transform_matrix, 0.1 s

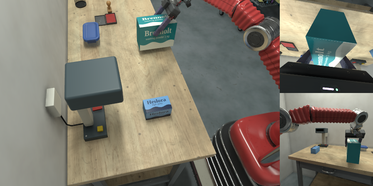R 680 492 151, 0 57 -82, -100 0 0, 89. Camera -203 751 837, 56 -12 -82, -20 -98 0
matrix: 0.000 -1.000 -0.001 0.680 -0.819 -0.001 0.574 0.492 -0.574 0.000 -0.819 0.151; gripper: 0.089

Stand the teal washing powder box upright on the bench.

matrix: 0.001 -1.000 -0.001 0.659 -0.819 -0.001 0.574 0.502 -0.574 0.000 -0.819 0.154; gripper: 0.081
